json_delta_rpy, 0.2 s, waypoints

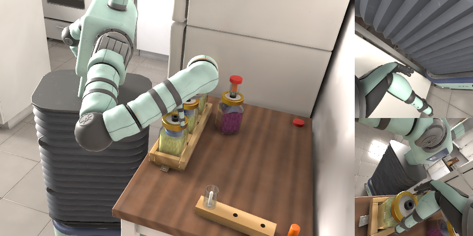R 263 -367 974, -1 0 -100, -36 93 0, 81, tips 13 -11 103, 18 89 104, 3 90 105. L 53 285 513, 0 0 -100, -65 76 0, 81, tips 13 10 103, 18 -89 104, 3 -89 105. Base. Camera 183 -1212 1521, 9 83 -55, 100 -5 8

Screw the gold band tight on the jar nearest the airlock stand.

{"right": {"position": {"x": 0.4, "y": 0.2, "z": -1.6}, "rotation": {"roll": 0.1, "pitch": -0.5, "yaw": 23.0}, "thumb": {"thumb_x": 0.1, "thumb_y": 0.0, "thumb_z": 0.1}, "index": {"index_x": -0.1, "index_y": -0.1, "index_z": 0.0}, "middle": {"middle_x": 0.1, "middle_y": 0.5, "middle_z": -0.1}}, "left": {"position": {"x": 0.0, "y": 0.1, "z": -0.1}}, "base": {"forward": 0.1, "left": 0.1, "turn_left": 0.0}}
